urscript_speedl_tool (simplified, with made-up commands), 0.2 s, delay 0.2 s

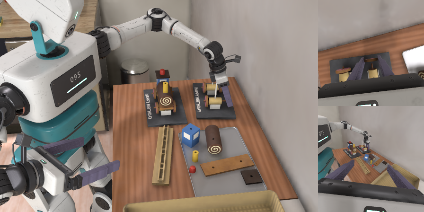R -169 609 610, 63 35 69, 75 -4 -66, 128. L 295 882 1207, 34 94 -1, -2 0 -100, 51. Base. Camera 929, -1 60 80, 100 2 0

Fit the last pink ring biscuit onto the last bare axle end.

right: speedl(in_tool([0.000, 0.000, 0.000, 0.00, 0.00, 0.00]), a=5)
right: rq_move(0)
left: speedl(in_tool([-0.021, 0.001, -0.008, 0.06, -0.02, -0.05]), a=5)
left: rq_move(158)
set_base([0.000, 0.000, 0.00])
